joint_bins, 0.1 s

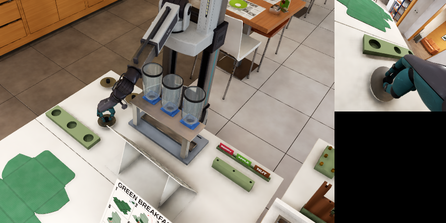R joints -16 77 152 -35 -59 69, 739 114 816, 1 1 -100, 78 -63 0, 16, tips 15 30 122, 24 61 123, 5 62 123, -8 29 70, -16 30 60. Torso joints 654. Base. Camera 1425 1010 2067, -55 -40 -73, -64 77 6

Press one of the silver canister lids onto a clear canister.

128 134 126 130 123 124 1 128 128 128 128 128 128 128 128 128 128 128 127 128 128 128 128 128 128 128
